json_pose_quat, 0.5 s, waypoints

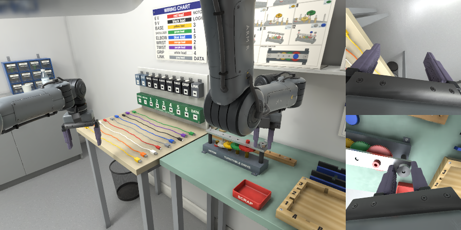R 316 -517 886, 0 0 -100, -57 -82 0, 33. L 481 108 896, 0 0 -100, 0 100 0, 94. Base. Camera -295 -109 1261, 93 -15 -35, -18 -98 -5
{"right": {"position": [0.316, -0.517, 0.886], "rotation": [0.001, -0.955, 0.298, 0.001], "gripper": 0.033}, "left": {"position": [0.481, 0.108, 0.896], "rotation": [0.000, 0.000, -1.000, 0.000], "gripper": 0.094}, "base": [0.000, 0.000, 0.000]}

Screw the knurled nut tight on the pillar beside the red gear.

{"right": {"position": [0.315, -0.517, 0.886], "rotation": [0.001, -0.954, 0.299, 0.002], "gripper": 0.000}}
